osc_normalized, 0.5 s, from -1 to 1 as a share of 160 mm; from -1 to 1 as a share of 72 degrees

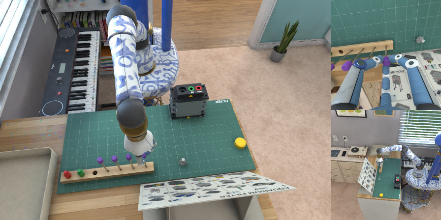R 612 -17 149, -2 5 -100, 59 81 3, 15, tips 0 -14 147, 14 8 147, -14 8 147. Base. Camera 959 6 873, -59 9 -81, 12 99 2

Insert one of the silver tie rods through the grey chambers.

[-0.003, -0.002, 0.091, 0.000, 0.000, 0.000, 1.00, 0.000, 0.075, -0.042, -0.095, -0.052, -0.061, 0.088, -0.053, -0.061, 0.000, 0.000, 0.000]
